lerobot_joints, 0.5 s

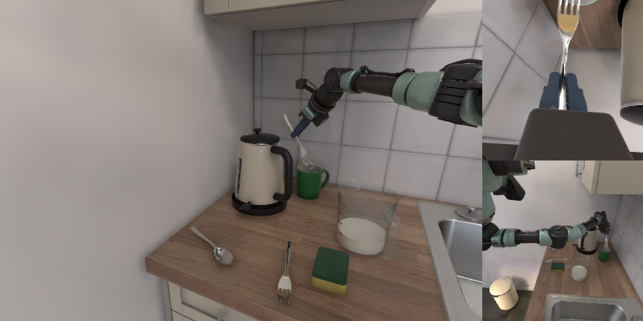R joints 10 84 -79 47 80 -49 160, 757 234 1121, 57 43 -70, -75 62 -23, 8. Torso joints 682. Camera -101 208 1318, 92 23 -32, 24 -97 -1
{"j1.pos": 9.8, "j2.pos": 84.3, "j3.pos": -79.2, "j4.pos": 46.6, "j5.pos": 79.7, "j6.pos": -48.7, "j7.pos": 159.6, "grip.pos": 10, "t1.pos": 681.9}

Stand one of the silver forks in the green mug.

{"j1.pos": 11.6, "j2.pos": 76.2, "j3.pos": -81.6, "j4.pos": 46.6, "j5.pos": 78.7, "j6.pos": -39.5, "j7.pos": 157.0, "grip.pos": 0, "t1.pos": 681.3}
